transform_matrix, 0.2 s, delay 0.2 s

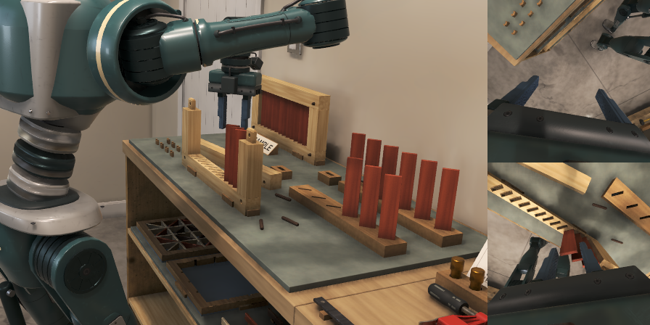R 383 -125 188, 0 0 -100, 37 -93 0, 42. L 330 363 272, 0 0 -100, -96 -27 0, 110. Base. Camera -611 -1037 484, 72 64 -27, 67 -74 4
right matrix: 0.929 0.370 0.000 0.383 0.370 -0.929 0.003 -0.125 0.001 -0.003 -1.000 0.188; gripper: 0.042
left matrix: 0.270 -0.963 0.001 0.330 -0.963 -0.270 -0.002 0.363 0.003 0.000 -1.000 0.272; gripper: 0.110
base: 0.000 0.000 0.000

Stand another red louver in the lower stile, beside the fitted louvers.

right matrix: 0.929 0.370 -0.004 0.392 0.370 -0.929 -0.003 -0.169 -0.005 0.002 -1.000 0.231; gripper: 0.045
